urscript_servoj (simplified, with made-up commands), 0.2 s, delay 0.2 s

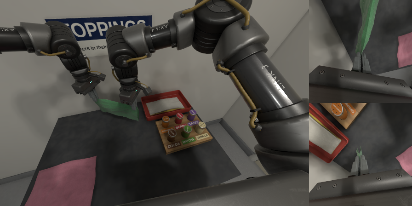R joints 119 -6 -107 90 -69 28 121, 479 33 193, 0 0 -100, -91 41 0, 3. L joints 120 24 -121 91 -72 27 39, 570 235 193, -1 0 -100, -91 41 1, 3. Torso joints 671. Base. Head -9 46. Camera 130 -13 568, 69 -10 -72, -15 -99 0
right: servoj([2.0698, -0.0980, -1.8731, 1.5795, -1.2112, 0.4938, 2.1190])
right: rq_move(249)
left: servoj([2.0974, 0.4201, -2.1173, 1.5865, -1.2529, 0.4755, 0.6828])
left: rq_move(249)
set_torso([0.671])
set_base([0.000, 0.000, 0.0000])
set_head([-0.1514, 0.8002])

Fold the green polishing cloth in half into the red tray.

right: servoj([2.0718, -0.1049, -1.8733, 1.5723, -1.2141, 0.4985, 2.1181])
right: rq_move(255)
left: servoj([2.0986, 0.4272, -2.1188, 1.5896, -1.2526, 0.4732, 0.6780])
left: rq_move(254)
set_base([0.000, 0.000, -0.0435])
